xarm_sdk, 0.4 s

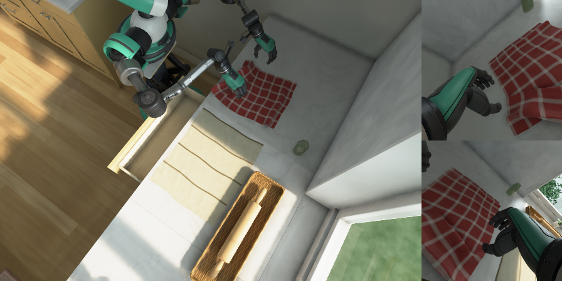R 538 -53 1017, -1 0 -100, 100 -7 -1, 50, tips 15 15 125, 21 79 126, 4 79 125, -13 79 122, -28 82 109. L 577 176 1007, 0 0 -100, -100 2 0, 51, tips 15 -14 125, 21 -79 126, 4 -80 126, -13 -80 122, -28 -81 109. Base. Camera 774 -691 2082, -19 31 -93, 88 48 -2
right.set_servo_cartesian([537.8, -52.9, 1017.5, -179.3, 0.1, 86.2])
right.set_gripper_position(441)
right.move_thumb(14.9, 14.5, 124.6)
right.move_index(21.3, 79.2, 125.7)
right.move_middle(3.7, 79.4, 125.2)
right.move_ring(-12.6, 79.3, 122.0)
right.move_little(-27.8, 81.6, 109.0)
left.set_servo_cartesian([576.7, 175.9, 1006.7, 180.0, -0.2, -91.0])
left.set_gripper_position(448)
left.move_thumb(15.1, -13.9, 124.6)
left.move_index(21.5, -79.4, 125.9)
left.move_middle(3.9, -79.6, 125.5)
left.move_ring(-12.7, -79.9, 121.7)
left.move_little(-28.1, -81.4, 109.5)
base.move(0.0, 0.0, 0.0)

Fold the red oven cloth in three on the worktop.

right.set_servo_cartesian([602.0, -60.3, 1016.1, -179.9, -0.1, 85.4])
right.set_gripper_position(443)
right.move_thumb(15.0, 13.9, 124.3)
right.move_index(21.4, 79.8, 125.7)
right.move_middle(3.8, 79.5, 125.2)
right.move_ring(-12.9, 78.8, 122.3)
right.move_little(-27.9, 82.0, 109.6)
left.set_servo_cartesian([624.4, 172.7, 1017.6, 180.5, 0.0, -93.6])
left.set_gripper_position(447)
left.move_thumb(14.6, -14.1, 124.5)
left.move_index(21.4, -78.8, 125.9)
left.move_ring(-12.6, -79.9, 121.7)
left.move_little(-27.9, -81.1, 109.7)
base.move(0.1, 0.2, 0.0)
